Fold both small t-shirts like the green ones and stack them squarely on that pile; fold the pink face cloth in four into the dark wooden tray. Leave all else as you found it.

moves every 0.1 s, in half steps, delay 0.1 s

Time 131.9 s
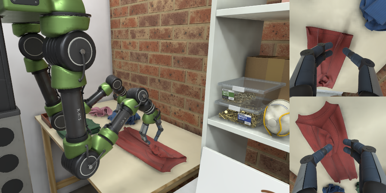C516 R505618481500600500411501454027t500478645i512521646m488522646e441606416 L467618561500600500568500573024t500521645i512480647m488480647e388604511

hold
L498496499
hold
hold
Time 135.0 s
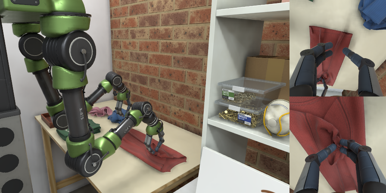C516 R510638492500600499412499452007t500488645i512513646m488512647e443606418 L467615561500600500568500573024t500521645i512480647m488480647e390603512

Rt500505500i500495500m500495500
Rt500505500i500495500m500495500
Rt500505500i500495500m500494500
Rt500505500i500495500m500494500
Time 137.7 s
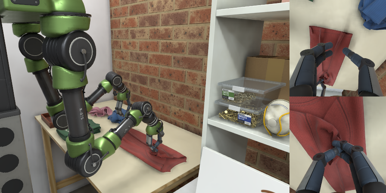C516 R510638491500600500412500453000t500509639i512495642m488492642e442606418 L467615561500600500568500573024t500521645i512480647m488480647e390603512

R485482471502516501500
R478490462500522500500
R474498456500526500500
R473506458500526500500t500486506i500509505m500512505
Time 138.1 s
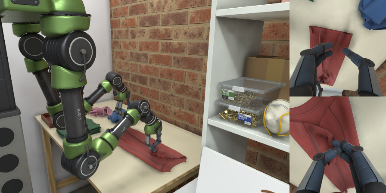C516 R507635486500600501407500462000t500509639i512495642m488492642e440606415 L467615561500600500568500573024t500521645i512480647m488480647e390603512

R475512463500524500500
R480520473500518500500m500511504
R484522481500514500500
R489518490
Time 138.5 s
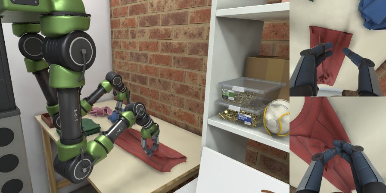C516 R503637481500600501403500474000t500505641i512496643m488495643e436605410 L467615561500600500568500573024t500521645i512480647m488480647e390603512

Rt500489504i500508504m500510504
Ri500509504
Rt500488504
hold
Rt500489504
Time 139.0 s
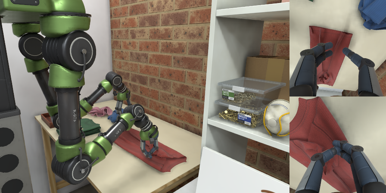C516 R503639480500600501403500477000t500504640i512495643m488494643e435605409 L467615561500600500568500573024t500521645i512480647m488480647e390603512

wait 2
Rt500490504m500511505
Rt500489503
hold
Ri500511505
Rt500491503i500511506
R501492498500498500500t500489503i500513506m500514506
R504482500498496499500t500482504i500520507m500521507
R508472503498492499500t500474504i500524506m500523506
R511464504498488499500t500471504i500531507m500530507
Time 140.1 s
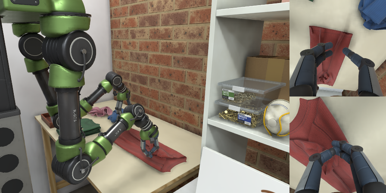C516 R503638480500600500403500476000t500502638i512494641m488493641e435605409 L467615561500600500568500573024t500521645i512480647m488480647e390603512

R514460507500486500500
R514460507500484500500
R516462508500482500500t500488503m500518504
R516464510500480500500i500504501m500506501
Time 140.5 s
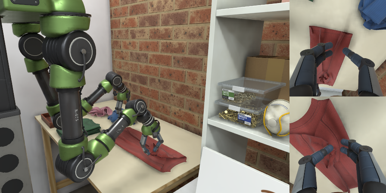C516 R505633481500600500405500470017t500480641i512516647m488513647e437606412 L467615561500600500568500573024t500521645i512480647m488480647e390603512

R515470512500480500500t500501502i500501500m500502500
R513476511500482500500i500499499m500500499
R512482509500484500500t500502501
R510488508500486500500t500502501i500499499
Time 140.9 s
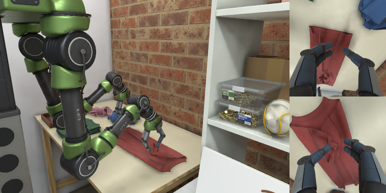C516 R507628483500600500408500460031t500474644i512524648m488523648e440606415 L467615561500600500568500573024t500521645i512480647m488480647e390603512

R507492505500490500500
Ri500499500m500499500
Rm500499499
hold
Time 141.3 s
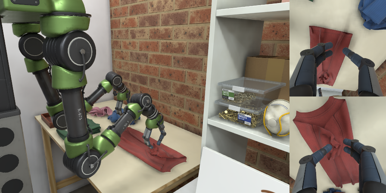C516 R509626484500600500412500453028t500477645i512522647m488522648e442606417 L467615561500600500568500573024t500521645i512480647m488480647e390603512

Rt500501500
Rt500501501i500499500
R497500501i500499499
R495510507
R493522514
R490536522
R489546524500498500500
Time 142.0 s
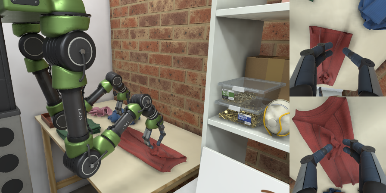C516 R509627485500600500412500453026t500478646i512520646m488521647e441606417 L467615561500600500568500573024t500521645i512480647m488480647e390603512

R491554524
R493558519
R495554513
R495546507
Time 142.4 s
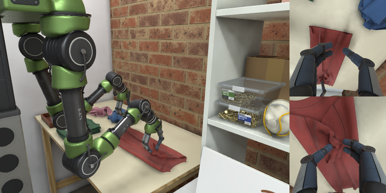C516 R508636489500600499412500452026t500478646i512520646m488521647e441606416 L467615561500600500568500573024t500521645i512480647m488480647e390603512

R497530503
hold
hold
hold
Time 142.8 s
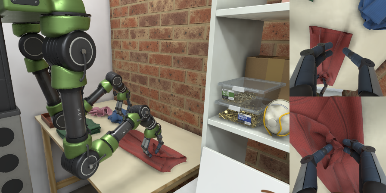C516 R507642490500600499412500452026t500478646i512520646m488521647e440606416 L467615561500600500568500573024t500521645i512480647m488480647e390603512

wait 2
Rt500506500i500495500m500495500
R497500497
R495500496t500506500m500495500
R493500495t500506500i500495500m500495500
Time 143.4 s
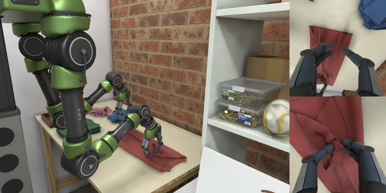C516 R507642490500600500412500452020t500481646i512518646m488518647e440606415 L467615561500600500568500573024t500521645i512480647m488480647e390603512

Rt500506500i500495500m500495500
R494498498t500506500m500495500
R494498498t500506499i500495500m500495500
R492498497t500506499i500495500m500495500
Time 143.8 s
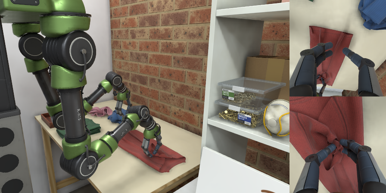C516 R507642490500600500412500452008t500487646i512513647m488513647e440606415 L467615561500600500568500573024t500521645i512480647m488480647e390603512

R493500495t500506500i500495500m500495500
Rt500505500i500495500m500494500
Rt500506500i500495500m500494500
Rt500507499i500494499m500493499
